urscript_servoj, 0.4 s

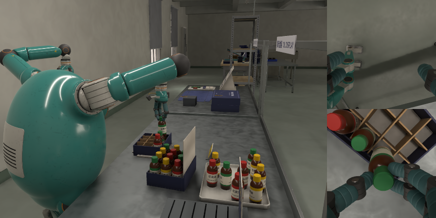R joints 107 52 -93 95 105 -77 -11, 475 -121 173, 1 -1 -100, 30 96 -1, 15, tips 0 -16 145, 12 16 147, -12 16 146. L joints 83 119 -65 113 -67 94 21, 296 483 288, 0 0 -100, 100 9 0, 90, tips 0 54 146, 12 -53 147, -12 -53 147. Torso joints 484. Base. Camera -538 -1036 558, 72 65 -24, 66 -75 -2
servoj([1.8621, 0.9039, -1.6200, 1.6631, 1.8356, -1.3433, -0.1846]) # right
rq_move(225) # right
set_thumb([0.000, -0.016, 0.145]) # right
set_index([0.012, 0.016, 0.147]) # right
set_middle([-0.012, 0.016, 0.146]) # right
servoj([1.4432, 2.0746, -1.1362, 1.9643, -1.1613, 1.6459, 0.3720]) # left
rq_move(73) # left
set_thumb([0.000, 0.054, 0.146]) # left
set_index([0.012, -0.053, 0.147]) # left
set_middle([-0.012, -0.053, 0.147]) # left
set_torso([0.484])
set_base([0.000, 0.000, 0.0000])

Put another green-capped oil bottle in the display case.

servoj([1.8312, 0.9176, -1.6128, 1.6632, 1.8368, -1.3177, -0.2052]) # right
rq_move(255) # right
set_thumb([0.000, -0.001, 0.138]) # right
set_index([0.012, 0.003, 0.142]) # right
set_middle([-0.012, 0.003, 0.141]) # right
servoj([1.4422, 2.0730, -1.1370, 1.9642, -1.1617, 1.6456, 0.3729]) # left
set_base([0.000, 0.000, -0.0001])
